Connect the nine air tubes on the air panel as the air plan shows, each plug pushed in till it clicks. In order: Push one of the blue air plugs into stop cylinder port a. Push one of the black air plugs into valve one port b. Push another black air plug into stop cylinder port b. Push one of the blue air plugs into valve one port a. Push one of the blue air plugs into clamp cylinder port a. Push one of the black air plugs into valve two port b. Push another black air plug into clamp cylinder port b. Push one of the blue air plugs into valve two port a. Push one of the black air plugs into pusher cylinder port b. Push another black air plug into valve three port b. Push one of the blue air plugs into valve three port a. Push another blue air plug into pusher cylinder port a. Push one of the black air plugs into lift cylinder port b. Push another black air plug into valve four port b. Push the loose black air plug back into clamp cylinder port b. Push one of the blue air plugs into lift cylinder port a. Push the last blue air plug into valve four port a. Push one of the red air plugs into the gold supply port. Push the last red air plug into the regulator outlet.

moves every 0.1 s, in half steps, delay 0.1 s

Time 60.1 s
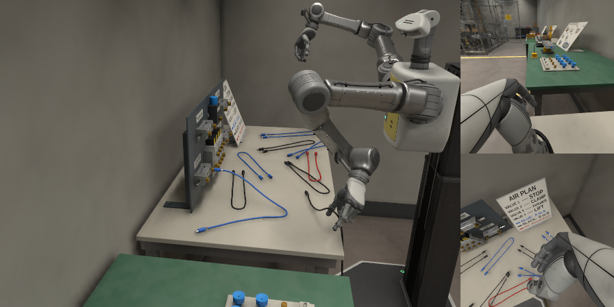C522 R590571755500566425449564557024t515530634i525571635m506570635r489571631e685549763 L579666529444583498496500600049t511493634i516404635m507453581r489457571e556565537

Lt500501500
hold
Lt500501500
hold
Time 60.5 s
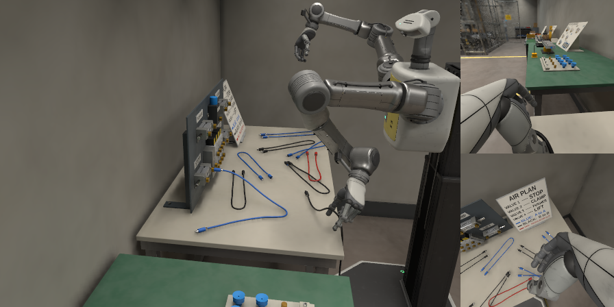C522 R590571755500566425449564557024t515530634i525571635m506570635r489571631e685549763 L579666529444583498496500600049t511494634i516404635m507453581r489457571e556565537

hold
hold
hold
hold
